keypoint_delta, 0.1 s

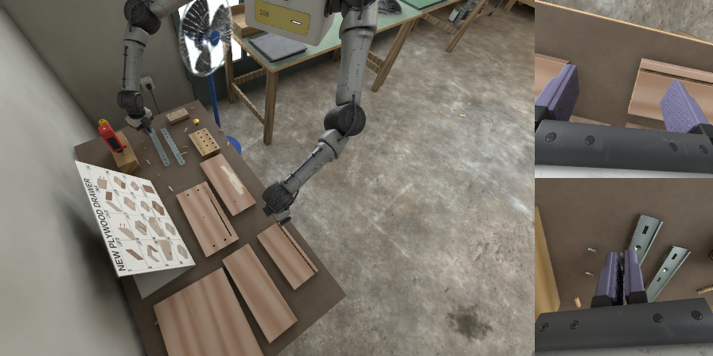R -517 874 791, 1 100 1, 53 -1 85, 7. L 72 829 378, 6 98 20, 57 13 -81, 94. Base. Camera 1700, 4 85 53, 100 -5 0

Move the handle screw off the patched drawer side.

R455506519502500505495500495 L500500500 B500500500
